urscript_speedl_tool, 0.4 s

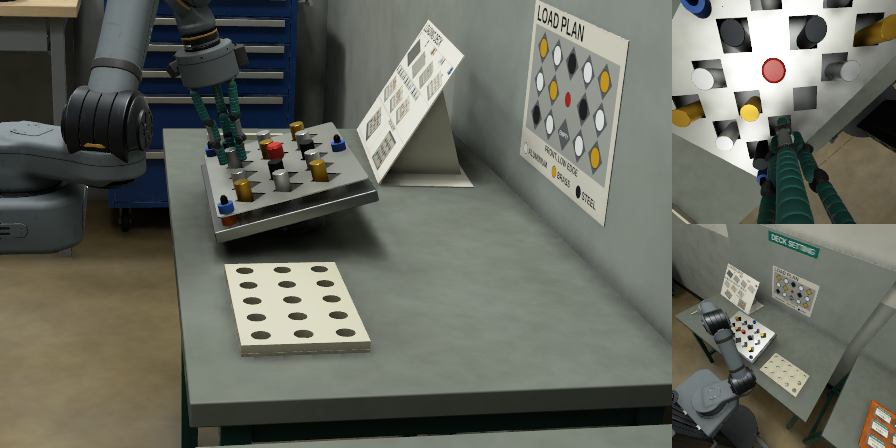R -160 554 1924, 26 96 4, 5 3 -100, 24. Base. Camera 1483, 2 33 94, 100 -5 0

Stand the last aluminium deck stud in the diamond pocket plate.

speedl(in_tool([0.000, 0.001, 0.007, 0.01, -0.01, 0.00]), a=5)
rq_move(186)
set_base([0.000, 0.000, 0.000])
